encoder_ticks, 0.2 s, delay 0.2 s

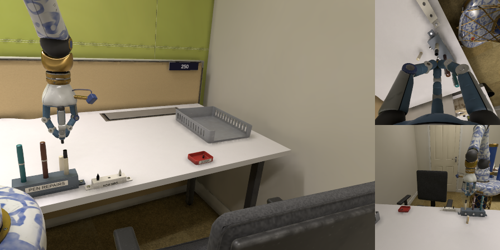R joints 12 22 14 116 -6 42 -141, 467 3 175, 1 2 -100, -83 56 0, 3, tips 0 -10 145, 7 4 146, -9 4 146. Torso joints 531. Base. Camera -268 -325 495, 94 -4 -34, -1 -100 9
2185,2302,2204,3364,1980,2526,446,3,0,-10,145,7,4,146,-9,4,146,531,0,0,2048

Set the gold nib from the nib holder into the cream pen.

2186,2309,2203,3363,1978,2520,445,0,0,-4,142,-2,-1,141,0,0,140,531,0,0,2048
